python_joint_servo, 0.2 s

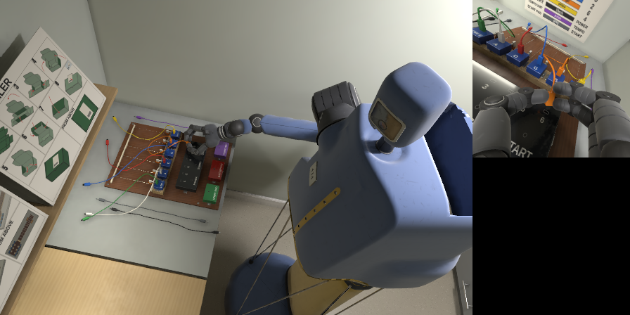R joints -36 22 25 114 -22 -19 101, 518 -563 75, 85 -4 -52, 14 -94 30, 5, tips 0 -15 158, 15 12 160, -15 13 160. Torso joints 934. Base. Camera 511 478 1557, -13 -54 -83, -99 5 12
arm.servo_j([-0.627, 0.381, 0.431, 1.989, -0.389, -0.335, 1.770])
arm.gripper.move(0.005)
arm.move_thumb(0.000, -0.015, 0.158)
arm.move_index(0.015, 0.012, 0.160)
arm.move_middle(-0.015, 0.013, 0.160)
torso.move(0.934)
base.move(0.000, 0.000, 0.000)

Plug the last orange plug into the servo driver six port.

arm.servo_j([-0.645, 0.331, 0.370, 1.983, -0.172, -0.253, 1.716])
arm.gripper.move(0.000)
arm.move_thumb(0.000, -0.012, 0.156)
arm.move_index(0.015, 0.009, 0.158)
arm.move_middle(-0.015, 0.009, 0.159)
torso.move(0.933)
